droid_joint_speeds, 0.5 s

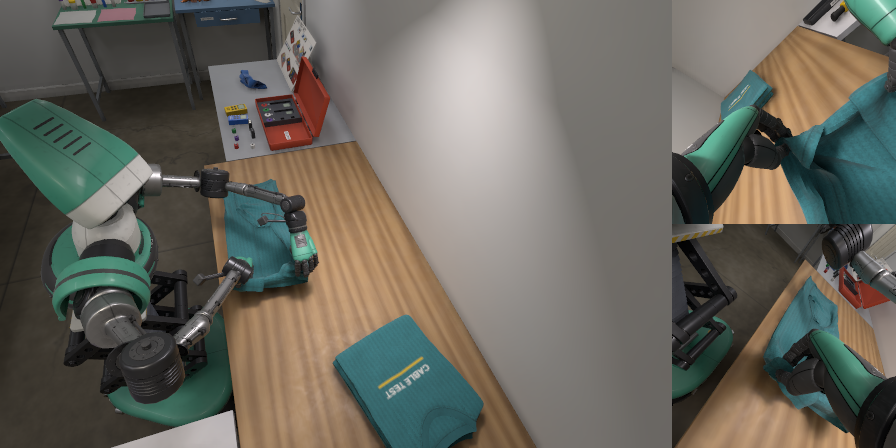R joints -38 121 41 132 123 -40 -43, 350 -108 95, -1 -4 -100, -1 100 -4, 1, tips 15 42 122, 16 60 126, 3 58 125, -13 53 122, -27 54 109. L joints 78 9 -61 69 87 -70 -42, 550 -113 95, 1 -10 -99, 0 100 -10, 0, tips 13 -47 121, 26 -56 126, 3 -60 126, -13 -51 122, -28 -53 109. Torso joints 203. Base. Camera 414 -803 1100, 23 63 -74, 95 -30 4

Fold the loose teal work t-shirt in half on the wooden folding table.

[0.04, 0.04, 0.06, 0.00, 0.06, -0.03, 0.06, 1.00, 0.000, 0.000, 0.000, 0.000, 0.000, 0.000, 0.000, 0.000, 0.000, 0.000, 0.000, 0.000, 0.000, 0.000, 0.000, -0.02, 0.08, 0.07, 0.09, 0.05, -0.01, -0.01, 1.00, 0.000, 0.000, 0.000, 0.000, 0.000, 0.000, 0.000, 0.000, 0.000, 0.000, 0.000, 0.000, 0.000, 0.000, 0.000, 0.000, 0.000, 0.000, 0.000]
